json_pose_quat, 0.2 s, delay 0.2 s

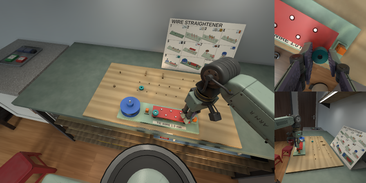R 517 -147 850, 0 0 -100, 47 -88 0, 26. Base. Camera 231 16 1316, 62 13 -77, 21 -98 0
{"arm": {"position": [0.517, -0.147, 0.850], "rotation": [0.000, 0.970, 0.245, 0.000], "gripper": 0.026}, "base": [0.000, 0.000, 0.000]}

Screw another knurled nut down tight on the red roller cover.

{"arm": {"position": [0.518, -0.147, 0.841], "gripper": 0.024}}
